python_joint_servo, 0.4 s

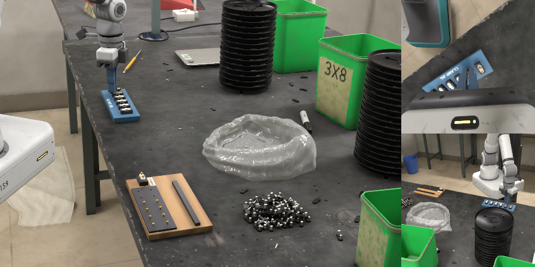R joints -70 21 119 0 40 63, 216 418 803, 0 0 -100, -12 99 0, 4. Torso joints 356. Camera 919 -1003 1385, -27 87 -42, 95 31 3
arm.servo_j([-1.215, 0.368, 2.074, -0.005, 0.703, 1.101])
arm.gripper.move(0.004)
torso.move(0.356)

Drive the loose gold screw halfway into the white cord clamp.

arm.servo_j([-1.216, 0.381, 2.061, -0.003, 0.705, 1.622])
arm.gripper.move(0.000)
